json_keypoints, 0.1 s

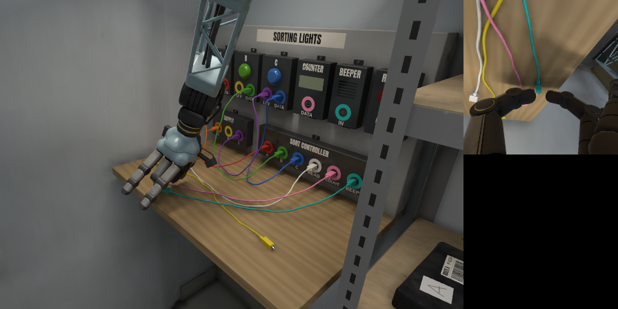R 578 143 36, -19 33 -92, -93 -37 5, 16, tips 0 -21 158, 30 124 157, 0 19 160, -30 125 157. Camera 255 -535 447, 57 71 -40, 79 -62 3
{"arm": {"points": [600.0, 102.9, 146.9, 594.5, 149.6, 34.9, 560.9, 136.1, 36.8], "thumb": [0.0, -20.8, 157.9], "index": [30.3, 124.4, 156.9], "middle": [0.0, 18.8, 160.2], "ring": [-30.3, 124.9, 156.5]}}

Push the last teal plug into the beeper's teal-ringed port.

{"arm": {"points": [599.5, 105.2, 139.7, 593.4, 151.8, 27.8, 559.8, 137.6, 29.7], "thumb": [0.0, -20.7, 157.9], "index": [30.3, 124.5, 156.8], "middle": [0.0, 18.9, 160.1], "ring": [-30.3, 124.8, 156.2]}}
